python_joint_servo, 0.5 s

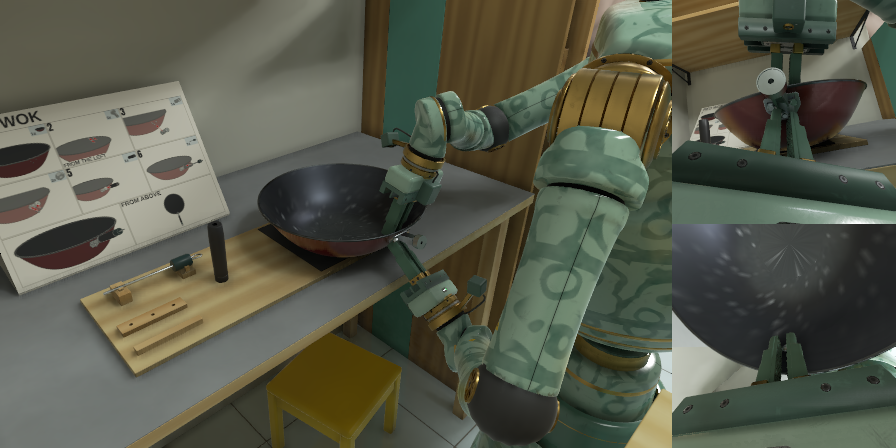R joints 63 -9 -75 99 86 -129 -36, 375 145 87, 25 18 -95, -10 -97 -21, 9. L joints 7 38 -66 98 27 93 -98, 356 154 61, 80 -21 56, 1 -93 -36, 9. Torso joints 287. Base. Camera 24 830 537, 49 -71 -50, -82 -57 1
right.servo_j([1.105, -0.152, -1.317, 1.732, 1.493, -2.245, -0.620])
right.gripper.move(0.009)
left.servo_j([0.122, 0.667, -1.159, 1.719, 0.468, 1.618, -1.710])
left.gripper.move(0.009)
torso.move(0.287)
base.move(0.000, 0.000, 0.000)

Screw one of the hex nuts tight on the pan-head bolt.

right.servo_j([1.107, -0.152, -1.317, 1.734, 1.498, -2.250, -0.615])
right.gripper.move(0.006)
left.servo_j([0.280, 0.691, -1.379, 1.715, 0.515, 1.773, -1.007])
left.gripper.move(0.012)
